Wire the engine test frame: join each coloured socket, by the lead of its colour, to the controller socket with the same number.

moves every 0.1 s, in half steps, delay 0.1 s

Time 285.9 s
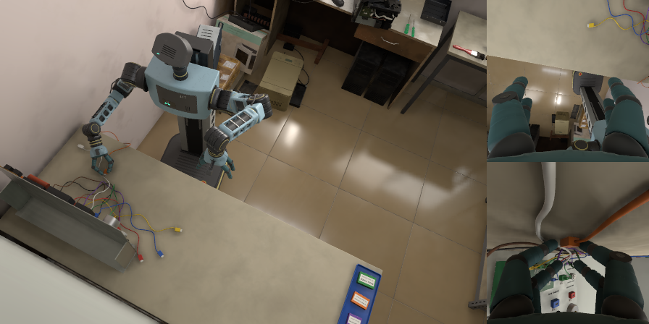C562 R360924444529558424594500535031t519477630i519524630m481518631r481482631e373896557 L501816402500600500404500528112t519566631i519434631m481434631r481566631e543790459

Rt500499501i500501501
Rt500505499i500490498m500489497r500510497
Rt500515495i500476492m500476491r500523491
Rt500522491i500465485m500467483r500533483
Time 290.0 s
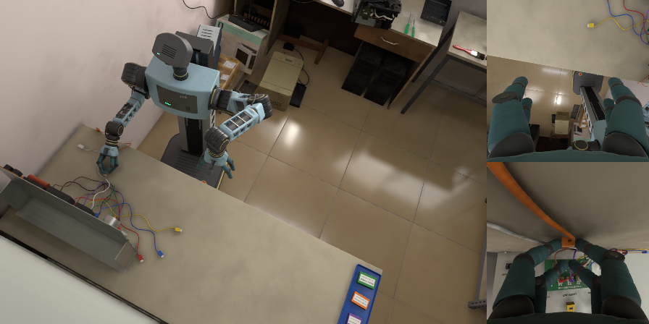C562 R361924445479557421597499475017t518484631i519517632m481508632r481494632e399900560 L502816402500600500404500528112t519566631i519434631m481434631r481566631e543790459

Rt500534477i500452460m500456457r500545455
R499492503t500535475i500451455m500456453r500545450
R501486506t500529481i500455464m500460463r500541460
R501472511t500524487i500460473m500465472r500536470
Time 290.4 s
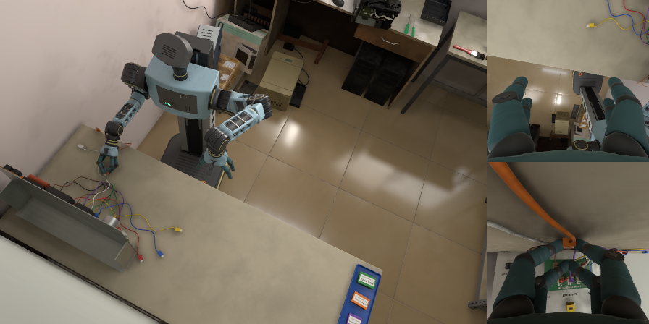C562 R361924445479557421597500475011t518488629i519515631m481505630r481497630e399900560 L501816402500600500404500528112t519566631i519434631m481434631r481566631e543790459

R503458514t500518491i500467481m500472480r500530478
R503450514t501516493i500470484m500475484r500527482
R503452514
R503464510
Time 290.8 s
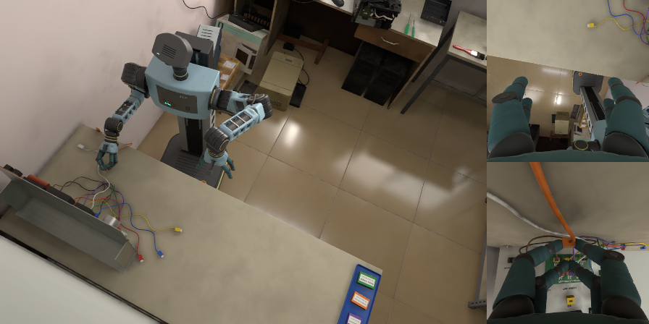C562 R362917447479557421597500475012t519487630i519515631m481506630r481496631e399900561 L501816402500600500404500528112t519566631i519434631m481434631r481566631e543790459

R501480506e503500498
hold
hold
hold
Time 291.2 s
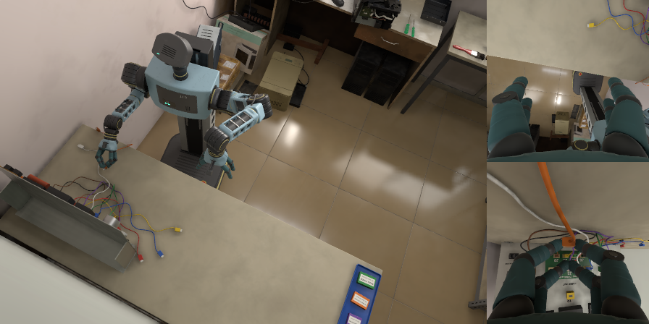C562 R362914448479557421597499475012t519487630i519515631m481506630r481496631e399900561 L501816402500600500404500528112t519566631i519434631m481434631r481566631e543790459

R490484490
R477466476498502501500
R460438454497506502500
R447420438495508503500
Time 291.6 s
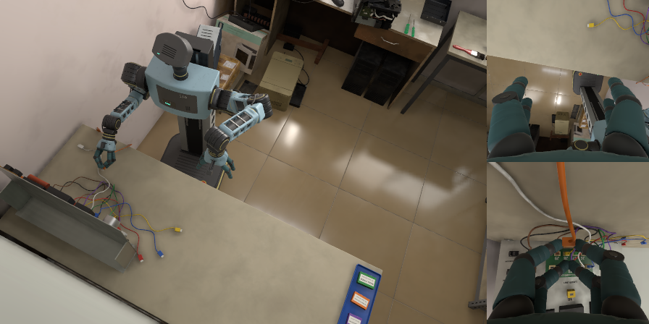C562 R360910445479557420597500474012t519487630i519515631m481506630r481496631e397901559 L501816402500600500404500528112t519566631i519434631m481434631r481566631e543790459

R436404424492510502500e439524380
R431402415490510503500e436514366
R426416402490512503500e440502362
R425440388491512505500t499521490i501465479m500469478r500532476e444490364
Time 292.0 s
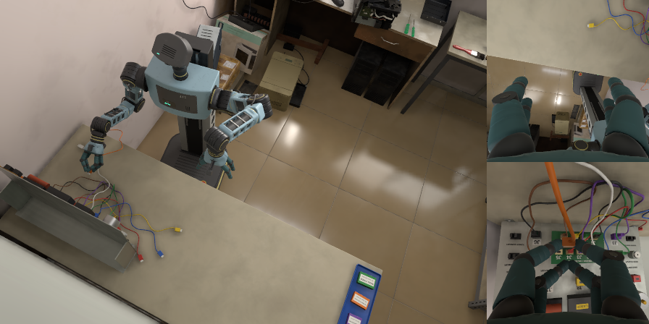C562 R349895431474553419595500469012t519487630i519515631m481506630r481496631e388905541 L501816402500600500404500528112t519566631i519434631m481434631r481566631e543790459

R427470378491512505500t499525486i501461473m500465472r500536470e457480375
R433496377493510504500t500528483i501457467m500461466r500540463e467476390
R445522395t500531480i501454461m500458460r500543457e481478417
R459540420497504502500t500534477i500451455m500456454r500545451
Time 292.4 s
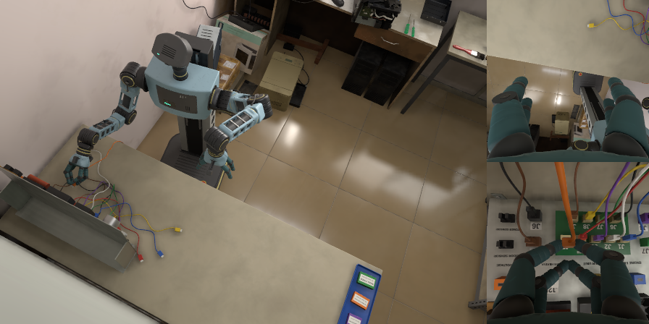C562 R337890411468550419593500463011t518488629i519515630m481506630r481497630e380902519 L501816402500600500404500528112t519566631i519434631m481434631r481566631e543790459

R473548444t500535475i500450451m500455450r500545447
R481544462
R491530480
R498518492
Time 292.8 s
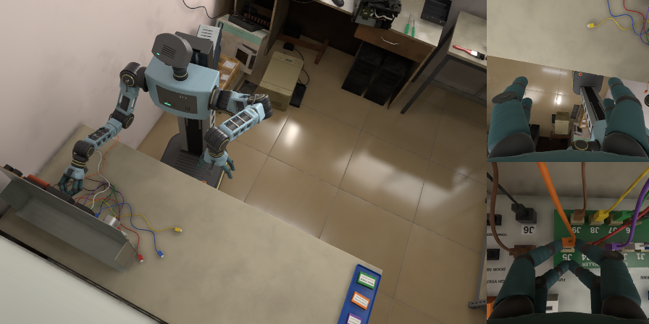C562 R332897401467549419592500462011t518488629i519514630m481505630r481497630e378900511 L501816402500600500404500528112t519566631i519434631m481434631r481566631e543790459

Rt500533477i500452455m500456454r500544451
R501502502t500529483i501456464m500460464r500541461
Rt500524487i501461472m500465472r500536470
Rt500518491i501467480m500471480r500530478
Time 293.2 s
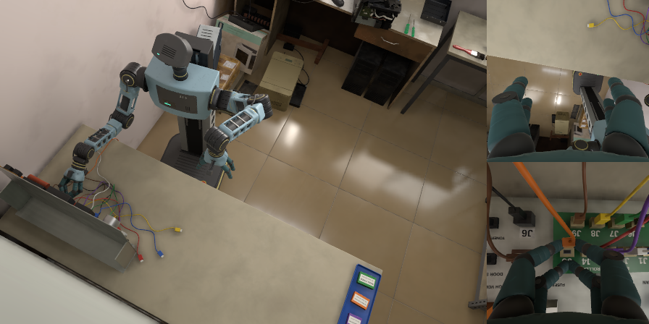C562 R332899400466548419592500462011t518488629i519515630m481506630r481497630e378900510 L501816402500600500404500528112t519566631i519434631m481434631r481566631e543790459

R498494501499500498500t500516493i501470483m500475483r500527481
R494486494i501470483
R491478489498500497500
R491480484
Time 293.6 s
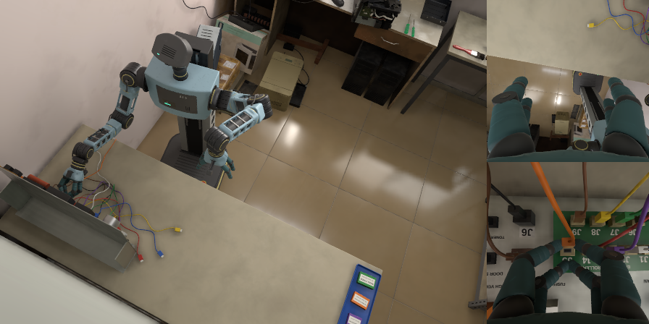C562 R331898399467548419592500462012t518487630i519515630m481506630r481497630e378899510 L501816402500600500404500528112t519566631i519434631m481434631r481566631e543790459

R491486484
R494492485
R494498490
R496498493
